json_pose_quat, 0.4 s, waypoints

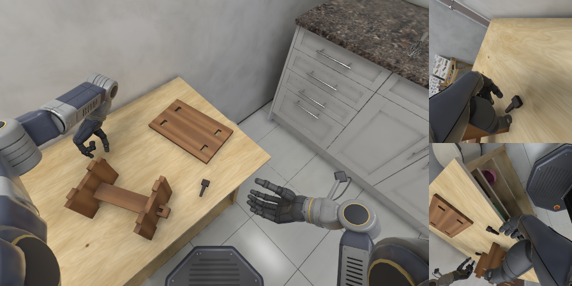R 313 -124 135, 46 89 0, -1 1 -100, 80, tips 15 0 124, 21 94 126, 4 95 125, -13 95 122, -28 95 107. L 475 397 65, -34 -16 -93, 45 -89 -1, 23, tips 15 -20 125, 15 -72 125, 6 -44 75, -10 -40 66, -21 -39 60. Base. Head 0 57. Camera 109 -12 688, 54 1 -84, 0 -100 -1
{"right": {"position": [0.313, -0.124, 0.135], "rotation": [0.689, -0.684, 0.172, -0.166], "gripper": 0.080, "thumb": [0.015, 0.000, 0.124], "index": [0.021, 0.094, 0.126], "middle": [0.004, 0.095, 0.125], "ring": [-0.013, 0.095, 0.122], "little": [-0.028, 0.095, 0.107]}, "left": {"position": [0.475, 0.397, 0.065], "rotation": [0.039, 0.955, 0.228, -0.186], "gripper": 0.023, "thumb": [0.015, -0.020, 0.125], "index": [0.015, -0.072, 0.125], "middle": [0.006, -0.044, 0.075], "ring": [-0.010, -0.040, 0.066], "little": [-0.021, -0.039, 0.060]}, "base": [0.000, 0.000, 0.000], "head": [-0.002, 0.995]}

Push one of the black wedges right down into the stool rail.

{"right": {"position": [0.309, -0.114, 0.138], "rotation": [0.686, -0.687, 0.170, -0.169], "index": [0.021, 0.094, 0.125], "middle": [0.004, 0.094, 0.125]}, "left": {"position": [0.471, 0.407, 0.062], "rotation": [0.045, 0.955, 0.228, -0.184], "index": [0.015, -0.073, 0.125], "little": [-0.021, -0.040, 0.059]}, "base": [-0.001, 0.003, 0.002], "head": [-0.001, 0.995]}
